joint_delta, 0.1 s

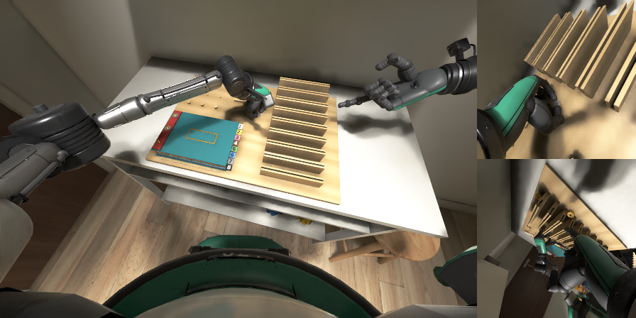R joints 25 65 -10 90 -48 79 -76, 499 -279 198, 19 95 26, 3 26 -97, 56, tips 17 21 106, 27 143 97, 6 40 64, -10 38 59, -21 38 54. L joints 71 22 -76 86 52 -56 22, 555 -53 7, 0 0 -100, -73 68 0, 4, tips 18 -32 106, 18 -60 107, 6 -43 73, -10 -40 64, -21 -39 58. Torso joints 232. Base. Head 1 52. Camera 132 2 446, 49 1 -87, 2 -100 0

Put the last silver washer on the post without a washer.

Ri500500500m500500501r500500500l501500500 L506503504508505489500496t500498499i501504499m500500497r500500497l501500497 B500500500 E500500
